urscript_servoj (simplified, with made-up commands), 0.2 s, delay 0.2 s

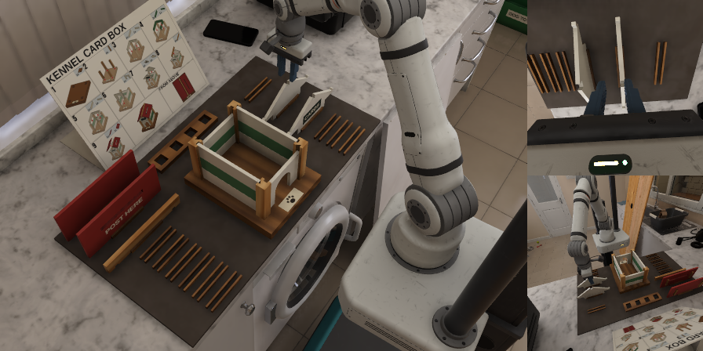R joints 26 33 95 1 52 -112, 567 -243 160, 0 1 -100, 100 -7 0, 26. Torso joints 607. Base. Camera 25 716 1213, 32 -49 -81, -84 -54 0
servoj([0.4500, 0.5757, 1.6634, 0.0101, 0.9098, -1.9597])
rq_move(194)
set_torso([0.607])
set_base([0.000, 0.000, 0.0000])

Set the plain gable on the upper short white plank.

servoj([0.4693, 0.6523, 1.6234, 0.0068, 0.8667, -1.9768])
set_base([0.000, 0.000, 0.0006])
